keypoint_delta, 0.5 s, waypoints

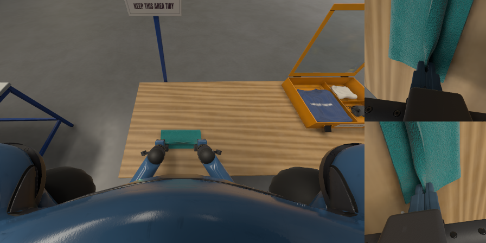R 112 756 271, -1 82 57, -2 -57 82, 4. L -126 757 269, -1 82 57, 1 57 -82, 4. Base. Head 0 60. Camera 788, 0 87 50, 100 0 0

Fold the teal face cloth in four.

R501503497500497505500502497 L499502499500497504500503497 B500500500 E500499
